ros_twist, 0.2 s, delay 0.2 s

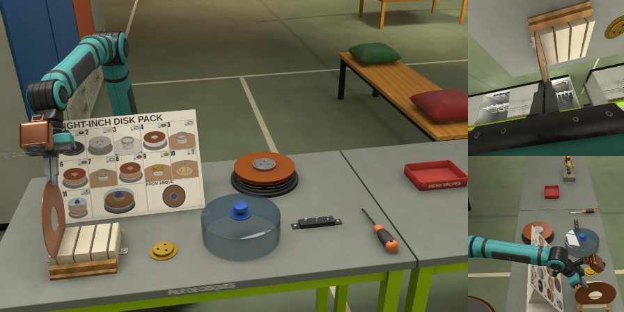R 834 123 204, 54 17 -82, -31 95 0, 1. Base. Camera 1765 792 814, -86 -18 -47, -19 98 -3

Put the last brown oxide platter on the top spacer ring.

twist: {linear: {x: -0.003, y: -0.002, z: 0.145}, angular: {x: 0.00, y: 0.00, z: 0.00}}
gripper: {position: 0.000}
cmd_vel: {linear: {x: 0.000, y: 0.000}, angular: {z: 0.00}}
